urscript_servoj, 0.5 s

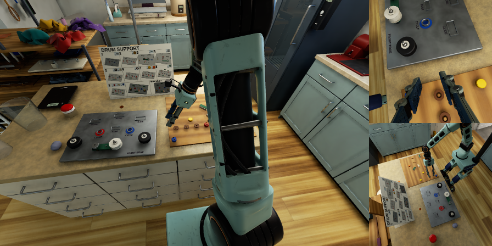R joints -16 26 -21 109 46 58 58, 489 120 97, 1 47 -88, 100 -2 0, 42. Torso joints 336. Base. Camera -2 123 611, 66 -10 -74, -15 -99 0
servoj([-0.2755, 0.4609, -0.3700, 1.9060, 0.8038, 1.0047, 1.0093])
rq_move(178)
set_torso([0.336])
set_base([0.000, 0.000, 0.0000])

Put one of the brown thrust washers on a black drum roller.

servoj([-0.2099, 0.5207, -0.3728, 1.8698, 0.8132, 1.0218, 0.9389])
